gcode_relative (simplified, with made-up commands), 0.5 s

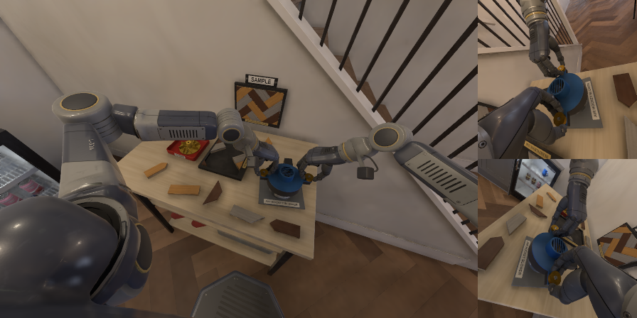R 501 -88 112, 0 0 -100, 17 99 0, 21, tips 15 28 124, 24 64 126, 6 65 125, -10 42 57, -21 40 52. L 467 64 112, 0 1 -100, -60 80 1, 21, tips 15 -28 124, 24 -64 125, 6 -65 125, -10 -41 57, -21 -41 51. Base. Head 20 47. Camera 108 27 555, 64 24 -73, 34 -94 0

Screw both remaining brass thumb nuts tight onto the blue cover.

T1 G91 G1 X-0.9 Y0.3 Z-0.8 A-0.1 B0.0 C-38.2 S6.1
T1 M100 (ring) -0.1 1.1 -0.8
T1 M100 (little) -0.4 1.0 -1.0
T2 G91 G1 X0.5 Y0.4 Z-0.4 A-0.2 B0.2 C-38.7 S6.3
T2 M100 (thumb) -1.3 -0.5 -0.2
T2 M100 (index) 0.1 1.3 -0.3
T2 M100 (ring) -0.9 -1.0 -1.0
T2 M100 (little) -0.4 -1.0 -0.9
